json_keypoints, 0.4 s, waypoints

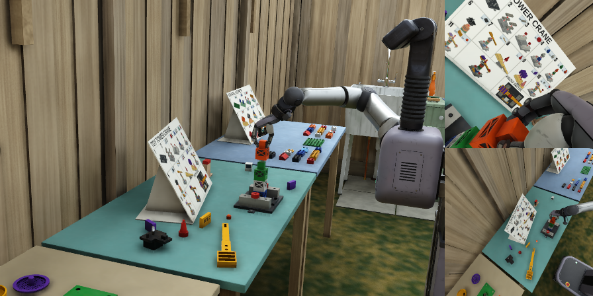R 530 -192 220, 0 0 -100, 100 2 0, 18, tips 13 22 105, 20 53 105, 6 53 106, -9 36 47. Base. Camera 95 1527 651, 31 -92 -25, -94 -33 4
{"arm": {"points": [529.2, -191.7, 340.0, 510.5, -192.1, 220.0, 548.9, -191.4, 220.1], "thumb": [12.7, 21.6, 104.7], "index": [20.2, 52.6, 105.2], "middle": [6.3, 52.5, 105.6], "ring": [-9.1, 35.8, 47.0]}, "base": [0.0, 0.0, 0.000]}

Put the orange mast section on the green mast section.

{"arm": {"points": [529.7, -190.3, 334.2, 518.5, -190.2, 214.1, 542.3, -189.7, 214.3], "thumb": [14.5, 44.3, 97.3], "index": [17.9, 41.7, 101.5], "middle": [5.1, 40.8, 100.5], "ring": [-8.6, 35.3, 47.4]}, "base": [0.1, -0.2, 0.000]}
